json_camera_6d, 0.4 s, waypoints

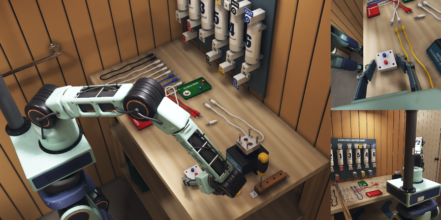R 109 232 1391, -29 8 95, 86 -41 29, 72. Base. Camera 2037, -9 -71 -70
{"arm": {"position": [0.109, 0.232, 1.391], "rotation": [-0.416, -0.908, -0.046, 0.863, -0.410, 0.295], "gripper": 0.072}, "base": [0.000, 0.000, 0.000]}

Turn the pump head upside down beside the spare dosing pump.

{"arm": {"position": [0.109, 0.232, 1.391], "rotation": [-0.422, -0.906, -0.048, 0.859, -0.416, 0.300], "gripper": 0.033}, "base": [0.000, 0.000, 0.000]}
